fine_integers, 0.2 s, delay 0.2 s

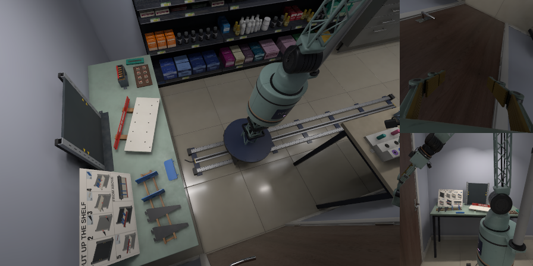R 708 -104 563, 70 -10 -70, -17 94 -30, 133. Base. Camera 613 -738 1121, -43 15 -89, 29 96 2
70830,-10402,56304,-3484,23437,-2870,13311,0,0,0

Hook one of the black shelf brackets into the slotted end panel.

69244,-19770,50104,-4978,24530,-3942,7229,0,0,0
